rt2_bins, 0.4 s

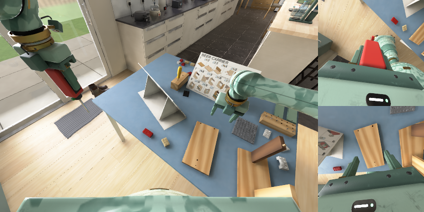R 431 -295 251, 7 -5 -100, -50 -87 1, 73. L 401 283 468, 1 2 -100, -24 -97 -2, 42. Base. Head 0 50. Camera 109 0 711, 64 0 -77, 0 -100 0

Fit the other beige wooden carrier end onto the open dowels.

0 172 111 69 112 99 133 69 128 128 128 128 128 128 181 128 128 128 128 128
